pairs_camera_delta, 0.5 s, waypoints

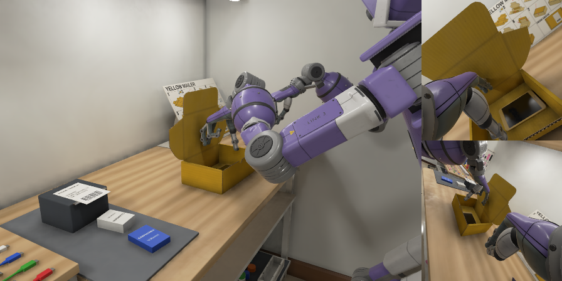R 240 -73 1216, -17 95 25, -97 -13 -20, 0, tips 13 40 123, 22 48 125, 4 50 125, -12 51 122. L 33 12 1069, 0 96 28, 84 15 -52, 96, tips 15 8 124, 24 -102 125, 6 -103 125, -10 -40 65. Base. Camera 1214, 0 -96 -28

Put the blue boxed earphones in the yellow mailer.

R: position x=+0 y=+0 z=-1 rotation rx=+0.1 ry=+0.0 rz=+0.0 thumb thumb_x=+1 thumb_y=+3 thumb_z=-1 index index_x=+0 index_y=+1 index_z=+0 middle middle_x=+0 middle_y=-1 middle_z=+1 ring ring_x=+0 ring_y=+0 ring_z=+0 | L: position x=-89 y=+48 z=-170 rotation rx=+0.2 ry=+2.1 rz=+0.8 grip=+1 thumb thumb_x=+0 thumb_y=+0 thumb_z=-1 index index_x=-1 index_y=+0 index_z=+0 middle middle_x=+0 middle_y=+1 middle_z=+0 ring ring_x=+0 ring_y=+0 ring_z=+0 | base forward=+0 left=+0 turn_left=+0.0
